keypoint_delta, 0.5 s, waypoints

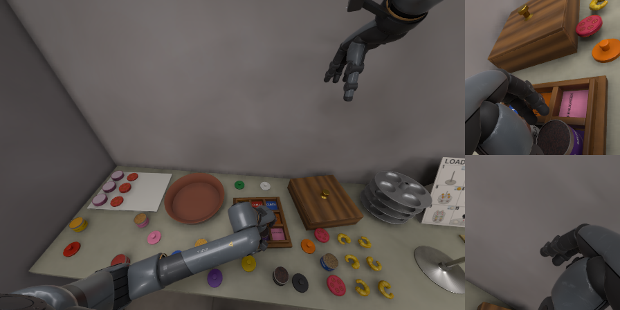R 259 147 412, 0 100 0, 14 0 99, 96, tips 17 -13 122, 29 106 123, 6 107 125, -18 107 121. L 119 650 291, 0 100 -1, -77 0 -64, 54, tips 17 -11 123, 27 -82 124, 6 -82 124, -13 -40 66. Base. Camera 725, 0 67 74, 100 0 0

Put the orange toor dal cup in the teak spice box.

R500500500 L432472486493500496507500504t500504500i500496500m500496500r500500500 B500500500
